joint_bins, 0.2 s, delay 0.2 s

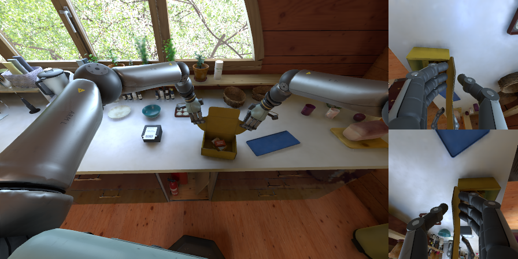R joints 106 27 -123 66 -49 32 -40, 714 -181 170, 15 34 -93, -99 5 -14, 19, tips 0 -19 145, 23 19 146, 0 18 146, -23 18 146. L joints 102 15 -116 59 -54 29 -36, 717 70 170, 13 -34 -93, 99 4 12, 18, tips 0 18 144, 23 -19 146, 0 -19 146, -23 -19 146. Torso joints 713. Base. Head 9 45. Camera 138 12 665, 70 11 -71, 16 -99 0

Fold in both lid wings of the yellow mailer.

128 128 128 128 128 128 128 20 128 130 128 128 125 128 128 127 128 128 126 128 128 128 128 128 128 128 128 19 128 127 128 128 130 128 128 130 128 128 130 128 128 128 128 128 128 128
